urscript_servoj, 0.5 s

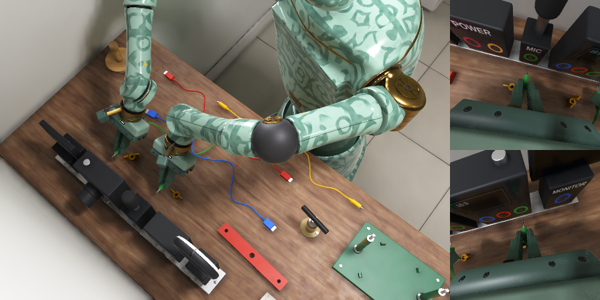R joints 115 24 -128 87 -122 43 -126, 667 -122 78, 56 16 -82, 27 -96 0, 10. L joints 120 -3 -132 84 -122 71 -87, 608 32 80, 54 20 -82, 34 -94 -1, 10. Torso joints 255. Base. Camera 644 490 1268, -17 -35 -92, -85 52 -4
servoj([2.0130, 0.4118, -2.2297, 1.5227, -2.1276, 0.7438, -2.1992]) # right
rq_move(231) # right
servoj([2.1014, -0.0529, -2.3024, 1.4747, -2.1250, 1.2424, -1.5114]) # left
rq_move(231) # left
set_torso([0.255])
set_base([0.000, 0.000, 0.0000])

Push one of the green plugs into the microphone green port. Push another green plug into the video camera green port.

servoj([1.9805, 0.3952, -2.2265, 1.4686, -2.0989, 0.7089, -2.2449]) # right
rq_move(255) # right
servoj([2.0508, -0.0303, -2.2903, 1.4439, -2.1842, 1.2332, -1.5325]) # left
rq_move(255) # left
set_base([0.000, 0.000, -0.0004])
